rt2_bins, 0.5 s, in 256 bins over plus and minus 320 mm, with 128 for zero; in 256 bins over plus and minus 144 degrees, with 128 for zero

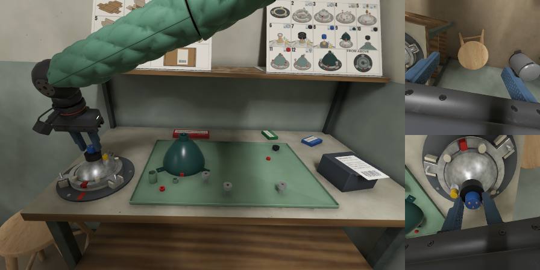R 736 106 113, 24 0 -97, -1 100 0, 33. L 571 438 296, 0 0 -100, 0 100 0, 110. Base. Camera 256 -224 401, 90 -1 -44, 1 -100 3

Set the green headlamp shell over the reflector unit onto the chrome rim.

0 136 101 144 128 131 128 177 128 128 128 128 128 128 0 128 128 128
